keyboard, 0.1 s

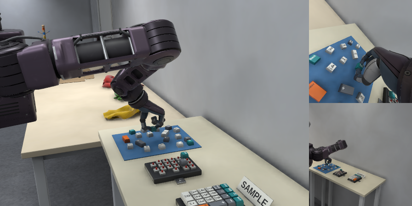R -18 389 983, 0 100 0, 90 0 44, 6, tips 15 25 90, 15 51 92, 5 37 56, -9 34 50, -18 33 45. Base. Camera 428, -1 29 96, 100 4 0

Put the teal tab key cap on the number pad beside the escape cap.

> d9 r1 s17 e1 x6 middle 0 0 -2 ring 0 1 -1 little 0 1 -1
